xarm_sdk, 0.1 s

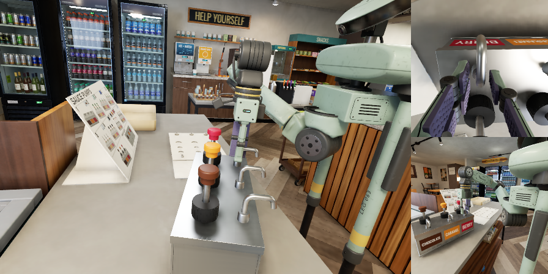R 504 132 162, 3 5 -100, 8 100 5, 26. Base. Camera 607 688 397, -2 -94 -34, -100 -1 8
arm.set_servo_cartesian([503.9, 131.6, 161.5, 177.0, 1.3, 175.2])
arm.set_gripper_position(187)
base.move(0.0, 0.0, 0.0)

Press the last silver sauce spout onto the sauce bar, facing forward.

arm.set_servo_cartesian([502.9, 129.6, 173.5, 177.0, 1.4, 175.2])
base.move(-0.1, 0.1, 0.0)
